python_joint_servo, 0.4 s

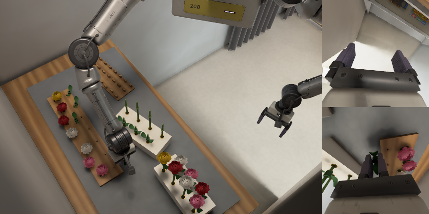R joints 64 31 -113 70 77 -50 0, 525 -239 923, 1 0 -100, 76 -65 1, 15. L joints 46 71 -115 120 5 -39 71, 253 337 956, 31 -14 -94, -42 -91 0, 94. Torso joints 609. Base. Camera 1001 1 2131, -53 -10 -84, -22 98 2
right.servo_j([1.126, 0.535, -1.971, 1.221, 1.351, -0.865, -0.006])
right.gripper.move(0.015)
left.servo_j([0.809, 1.242, -2.016, 2.103, 0.080, -0.679, 1.244])
left.gripper.move(0.094)
torso.move(0.609)
base.move(0.000, 0.000, 0.000)

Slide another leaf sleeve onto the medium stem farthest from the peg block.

right.servo_j([1.234, 0.600, -2.011, 1.608, 1.206, -0.976, 0.218])
right.gripper.move(0.010)
left.servo_j([0.808, 1.241, -2.016, 2.102, 0.078, -0.680, 1.245])
